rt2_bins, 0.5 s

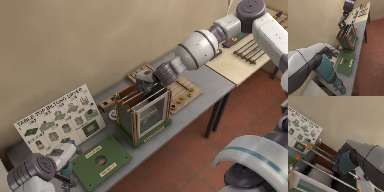R 678 6 285, 10 0 -100, 100 -2 10, 2, tips 21 44 153, 29 67 154, 6 67 154. L 458 519 427, 0 0 -100, -71 71 0, 119, tips 22 14 152, 30 -130 154, 6 -130 154. Base. Camera 11 572 1241, 50 -43 -75, -65 -76 0

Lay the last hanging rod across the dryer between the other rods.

0 129 129 119 126 128 128 255 128 128 128 128 128 128 128 128 128 128 128 128 128 128 128 0 128 128 128 128 128 128 128 128 128 128 128 128
